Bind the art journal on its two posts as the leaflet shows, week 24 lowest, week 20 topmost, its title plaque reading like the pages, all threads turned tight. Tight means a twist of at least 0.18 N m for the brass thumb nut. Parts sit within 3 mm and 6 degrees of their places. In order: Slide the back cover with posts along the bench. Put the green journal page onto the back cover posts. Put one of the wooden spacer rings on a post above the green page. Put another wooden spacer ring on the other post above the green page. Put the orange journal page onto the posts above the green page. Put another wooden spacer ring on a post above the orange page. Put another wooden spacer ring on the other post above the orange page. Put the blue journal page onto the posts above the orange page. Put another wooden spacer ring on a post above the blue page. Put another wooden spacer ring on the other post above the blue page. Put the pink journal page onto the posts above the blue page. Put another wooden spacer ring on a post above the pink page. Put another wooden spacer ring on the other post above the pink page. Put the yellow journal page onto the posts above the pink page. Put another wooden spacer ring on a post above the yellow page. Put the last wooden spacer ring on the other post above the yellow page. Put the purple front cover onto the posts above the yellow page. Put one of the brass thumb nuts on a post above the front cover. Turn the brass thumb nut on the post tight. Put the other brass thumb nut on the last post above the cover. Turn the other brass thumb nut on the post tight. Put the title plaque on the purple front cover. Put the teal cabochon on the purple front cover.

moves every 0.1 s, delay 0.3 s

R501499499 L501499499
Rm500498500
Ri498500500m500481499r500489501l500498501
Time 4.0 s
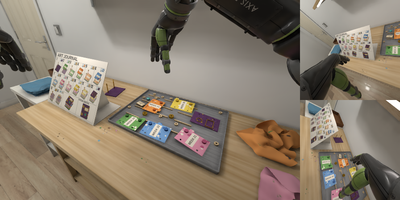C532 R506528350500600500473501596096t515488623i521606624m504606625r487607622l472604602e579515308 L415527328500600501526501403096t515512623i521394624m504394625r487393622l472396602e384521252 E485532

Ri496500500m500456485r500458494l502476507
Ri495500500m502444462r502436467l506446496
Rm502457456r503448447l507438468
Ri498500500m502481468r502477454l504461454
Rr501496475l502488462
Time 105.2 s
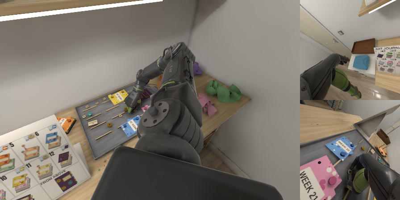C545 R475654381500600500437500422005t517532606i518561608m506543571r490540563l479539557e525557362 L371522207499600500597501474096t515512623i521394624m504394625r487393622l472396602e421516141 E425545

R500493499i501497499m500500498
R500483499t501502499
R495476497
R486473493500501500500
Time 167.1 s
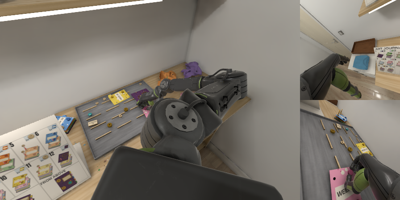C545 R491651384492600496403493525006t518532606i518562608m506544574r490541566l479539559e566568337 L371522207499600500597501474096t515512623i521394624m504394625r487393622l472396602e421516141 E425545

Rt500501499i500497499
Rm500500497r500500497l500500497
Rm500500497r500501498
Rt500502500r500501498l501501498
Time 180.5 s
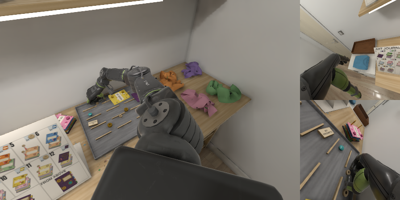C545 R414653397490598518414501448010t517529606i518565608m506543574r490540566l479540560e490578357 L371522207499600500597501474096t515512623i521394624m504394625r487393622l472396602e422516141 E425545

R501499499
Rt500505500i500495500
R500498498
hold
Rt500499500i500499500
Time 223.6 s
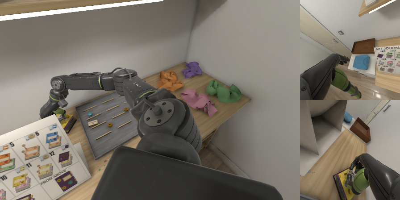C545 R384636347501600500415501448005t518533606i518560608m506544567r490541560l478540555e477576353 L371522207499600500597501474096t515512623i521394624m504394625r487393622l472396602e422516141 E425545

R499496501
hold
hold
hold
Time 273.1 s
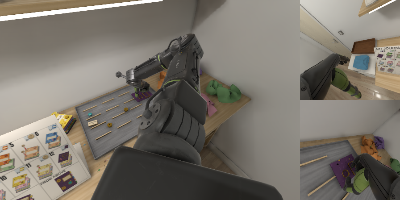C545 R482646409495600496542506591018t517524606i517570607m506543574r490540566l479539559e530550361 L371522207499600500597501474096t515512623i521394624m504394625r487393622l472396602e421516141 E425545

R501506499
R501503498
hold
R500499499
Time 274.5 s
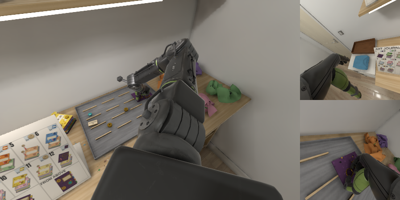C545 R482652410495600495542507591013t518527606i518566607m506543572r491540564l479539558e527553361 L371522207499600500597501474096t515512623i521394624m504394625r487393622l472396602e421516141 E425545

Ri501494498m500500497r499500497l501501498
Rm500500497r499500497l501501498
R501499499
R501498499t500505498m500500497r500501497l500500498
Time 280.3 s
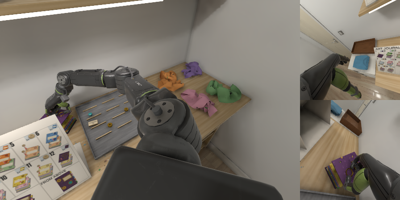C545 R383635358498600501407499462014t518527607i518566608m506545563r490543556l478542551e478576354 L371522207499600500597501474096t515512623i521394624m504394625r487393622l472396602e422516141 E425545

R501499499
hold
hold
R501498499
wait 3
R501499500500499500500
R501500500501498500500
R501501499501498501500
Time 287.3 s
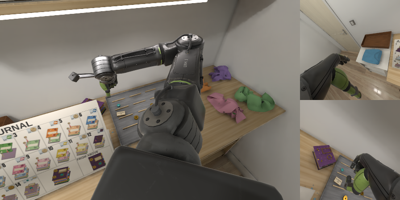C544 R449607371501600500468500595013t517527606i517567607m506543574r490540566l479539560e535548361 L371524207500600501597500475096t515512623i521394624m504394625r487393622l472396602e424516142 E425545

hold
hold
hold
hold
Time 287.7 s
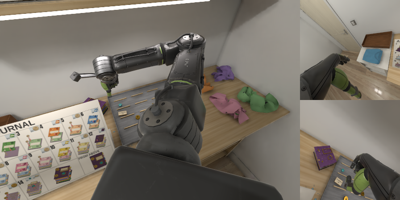C545 R448607370499600500469500595013t517527606i517567607m506543574r490540566l479539560e531548359 L371522207499600500597501474096t515512623i521394624m504394625r487393622l472396602e420516141 E425545

hold
hold
R504505499500491500500t500498500i500502500
R507511498500480500500
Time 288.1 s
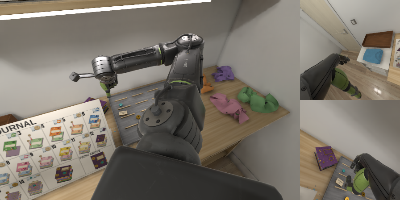C545 R449607371500600500469500595013t517527606i517567607m506543574r490540566l479539560e533548360 L371523207500600500597500474096t515512623i521394624m504394625r487393622l472396602e422516142 E425545

R510516498500473500500
R512518497500468500500
R513520497500466500500
R514522498500466500500
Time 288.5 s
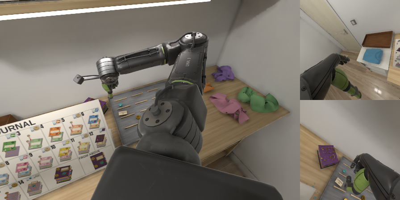C545 R450610370500600500452500588016t517526606i517569607m506543574r490540566l479539560e539544357 L371522207499600500597501474096t515512623i521394624m504394625r487393622l472396602e421516141 E425545

R514523498500466500500
R514522498499468501500 L500500499
R512518499500474501500e496486499
R509514499500481501500e492492502
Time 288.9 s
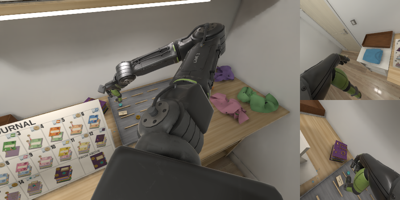C545 R455620370501600500416501554016t517525606i517569608m506543574r490540566l479539560e545537353 L371522207499600500597501474096t515512623i521394624m504394625r487393622l472396602e421516142 E425545

R508512499500485500500e495496502
R508511500501487500500
R509512499501486500500
R511514498500483500500
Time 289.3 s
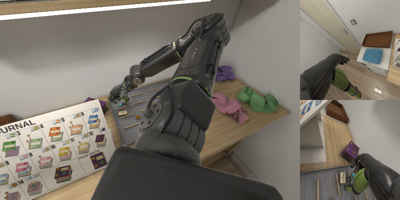C545 R460628370500600499402500521016t517525606i517569608m506543574r490540566l479539560e542533354 L371523207499600500597501474096t515512623i521394624m504394625r487393622l472396602e421516141 E425545

R513518497500480500500
R514520496500478500500
R519520496500475500500
R525519496500472500500
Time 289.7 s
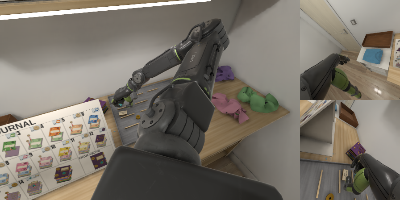C545 R464634370500600500400500499016t517525606i517569608m506543574r490540566l479539560e546541354 L371522207500600500597501474096t515512623i521394624m504394625r487393622l472396602e421516142 E425545

R527515496500475501500
R526511497500481500500
R521507498500488500500
R514505498500494500500
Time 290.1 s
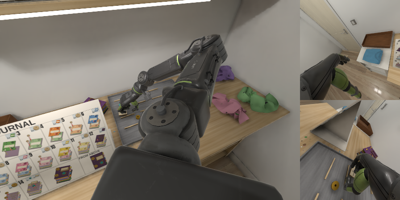C545 R473643369500600500407500463016t517525606i517569608m506543574r490540566l479539560e547549354 L371522207499600500597501474096t515512623i521394624m504394625r487393622l472396602e421516141 E425545

R508503499
hold
hold
hold
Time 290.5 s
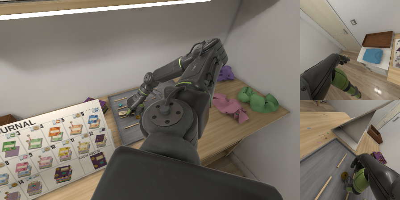C545 R480646368499600499414499449016t517525606i517569608m506543574r490540566l479539560e548550353 L371522207499600500597501474096t515512623i521394624m504394625r487393622l472396602e421516141 E425545

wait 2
R501503499
R501508500
R501510501501500500500
R501509501
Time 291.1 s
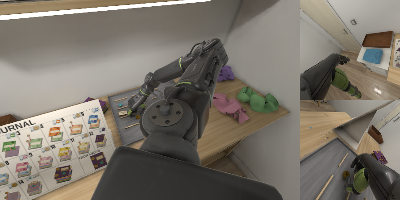C545 R481647368500600500414500449016t517525606i517569608m506543574r490540566l479539560e548550353 L371522207499600500597501474096t515512623i521394624m504394625r487393622l472396602e421516141 E425545

R501507500
R500504499
R500502499
hold
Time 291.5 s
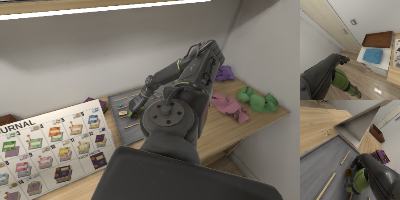C545 R481652369500600500414500449016t517525606i517569608m506543574r490540566l479539560e546552354 L371522207499600500597501474096t515512623i521394624m504394625r487393622l472396602e421516141 E425545

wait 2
Rt500505500i500495500
hold
Ri500495500
Rt500498500i500499500
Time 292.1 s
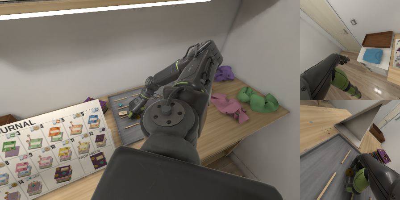C545 R481652369500600500414500449016t517525606i517569608m506543574r490540566l479539560e545552355 L371522207499600500597501474096t515512623i521394624m504394625r487393622l472396602e421516141 E425545

Rt500500499i500498499m500500499l500500499
Rt501503498i501496498m500500497r500500497l500500498
Ri501495498l501500497
Rt501505498i501494498m500500497r500500497
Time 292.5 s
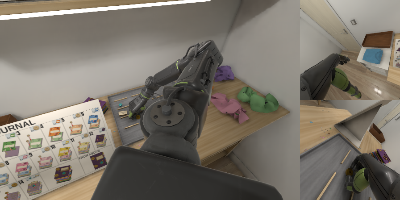C545 R481652369500600500414500449012t517528607i517566608m506543574r490540566l479539560e545552355 L371522207499600500597501474096t515512623i521394624m504394625r487393622l472396602e421516141 E425545

Rm500500497r500500497l501501497
Rm500500497
Rm500500497r500500497l500500498
R501494499m500500497r500500497l500500498
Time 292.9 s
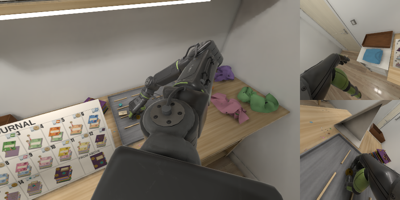C545 R481652369500600500414500449011t517528606i518564607m506543571r490540563l479539557e545552355 L371522207499600500597501474096t515512623i521394624m504394625r487393622l472396602e421516141 E425545

R501484499m500500497l500500498
R498475499
R492471499m500500497r500501498l500501498
R482473501
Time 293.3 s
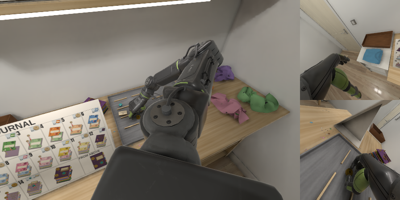C545 R481651369500600500414500449010t518529606i518565608m506544567r490540559l479540554e547551354 L371522207499600500597501474096t515512623i521394624m504394625r487393622l472396602e421516141 E425545

R470478503
R458483505m500501499r500501499l500501499
R450487506
R446489506500501499500
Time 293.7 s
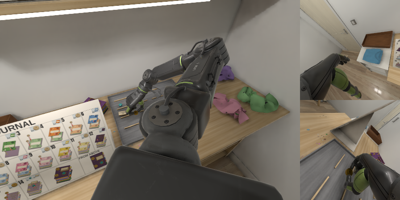C545 R475640370500600501414500449010t518529606i518565608m506544564r490541557l479541552e546549354 L371522207499600500597501474096t515512623i521394624m504394625r487393622l472396602e421516142 E425545

R445489506m500501499r499502499
R445489505
R446490505
R446492506501501501500
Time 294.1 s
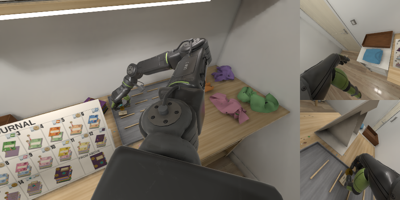C545 R454635372501600500414501450011t518529606i518565608m506544563r490542556l478541551e531553360 L371522207499600500597501474096t515512623i521394624m504394625r487393622l472396602e421516141 E425545

R446495506
R447498506e448508501
R448499506500501500500e445508497
R453499505e450507493
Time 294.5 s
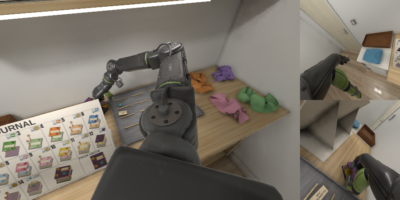C545 R430632375501600500413500450011t518529606i518565608m506545562r490543556l478541551e512558363 L371522207499600500597501474096t515512623i521394624m504394625r487393622l472396602e421516141 E425545

R462502503
R473501503
R484502501
R492500500
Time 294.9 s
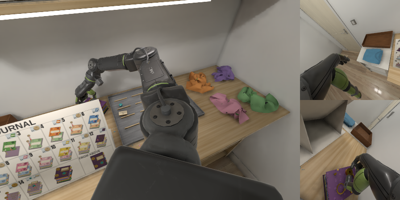C545 R409633377501600499413501451011t518529606i518565608m506545562r490543556l478541551e491562361 L371523207499600500597501474096t515512623i521394624m504394625r487393622l472396602e422516141 E425545

hold
R500498500501501501500
hold
hold
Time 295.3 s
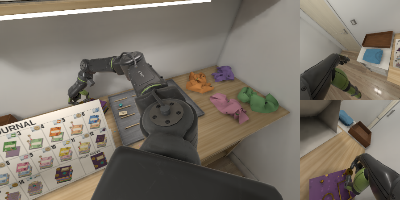C545 R402634378501600499413500451011t518529606i518565608m506545562r490543556l478541551e485563359 L371523207499600500597501474096t515512623i521394624m504394625r487393622l472396602e422516141 E425545

hold
Rt499504498
hold
hold
hold
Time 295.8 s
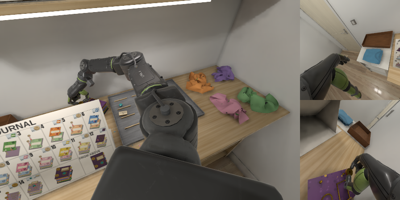C545 R402634378500600500412500452011t518529606i518565608m506545562r490543556l478541551e485563359 L371523207499600500597501474096t515512623i521394624m504394625r487393622l472396602e422516141 E425545

R502499498
R504499497
R505500497
R505500496
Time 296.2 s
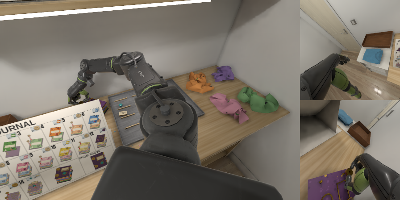C545 R402634378500600500412500452011t517529606i518565608m506545562r490543556l478541551e485563359 L371523207499600500597501474096t515512623i521394624m504394625r487393622l472396602e422516141 E425545

R504499496
R503499497
R502500498
R501501499
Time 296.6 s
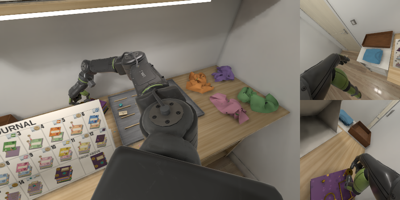C545 R404634377500600500412500452011t517529606i518565608m506545562r490543556l478541551e488563360 L371523207499600500597501474096t515512623i521394624m504394625r487393622l472396602e422516141 E425545

hold
hold
hold
R501499498
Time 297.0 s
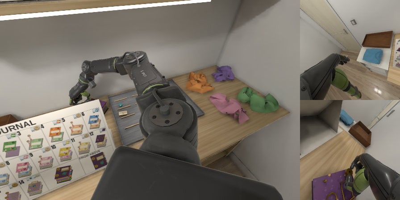C545 R404635377500600500412500452011t517529606i518565608m506545562r490543556l478541551e488563360 L371523207499600500597501474096t515512623i521394624m504394625r487393622l472396602e422516141 E425545

R501501498
R501502499
R501502499
R501502499
R501502499
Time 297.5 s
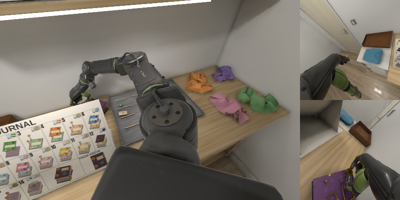C545 R404636377500600500412500452011t517529606i518565608m506545562r490543556l478541551e488564360 L371523207499600500597501474096t515512623i521394624m504394625r487393622l472396602e422516141 E425545

R501502499
R501498499t500505498i501493497
hold
hold
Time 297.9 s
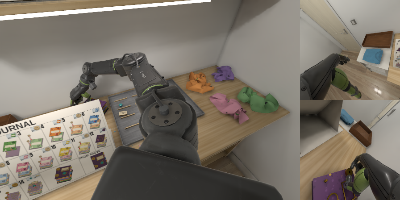C545 R404637377500600500412500452011t517529606i518564608m506545562r490543556l478541551e487565360 L371523207499600500597501474096t515512623i521394624m504394625r487393622l472396602e421516141 E425545

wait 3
Rt501507498i501494498
Rt500502499i500499499m500500501r500500501l500500501
Rt500497500i500505500m500500502r500499502l500499502
R500499499t498497500i502505500m500500503r500499503
Rt494498500i507503500m500500503l501499502
Rt489501500i511498500r500500502l501500502
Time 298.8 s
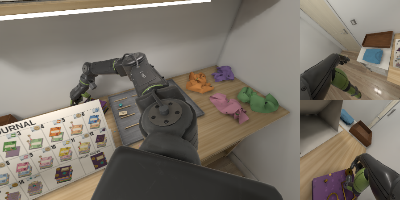C545 R404637377500600500412500452011t517529606i518565607m506545563r490543557l478541552e487564360 L371523207499600500597501474096t515512623i521394624m504394625r487393622l472396602e422516141 E425545

R501498498t487503500i511495500m500499502
Rt492504500i507494500r500500501
Rt498506499i501493499m500500502r500500501l500500501
Rt504508499i496492498
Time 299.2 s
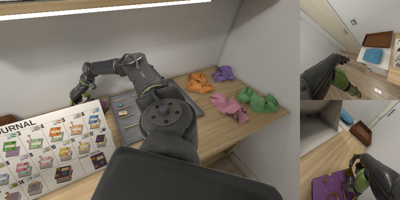C545 R404637377500600500412500452013t507528606i528566608m506545566r490542560l478541554e487565360 L371523207499600500597501474096t515512623i521394624m504394625r487393622l472396602e422516141 E425545

Rt506509498i495492497
Rt506505499r500500501
Ri496495498l501500501
Rt507504498i494495497
